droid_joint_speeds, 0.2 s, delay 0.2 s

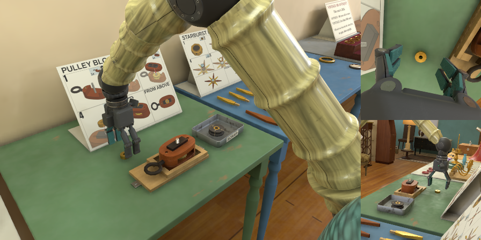R joints 146 -13 -25 103 -150 53 -100, 727 -333 47, -1 0 -100, -91 41 1, 89. Torso joints 393. Camera 255 269 569, 35 -79 -50, -92 -40 -1

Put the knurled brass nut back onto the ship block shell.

[-0.09, 0.03, 0.02, 0.04, 0.04, -0.14, -0.04, 0.56, 0.000]
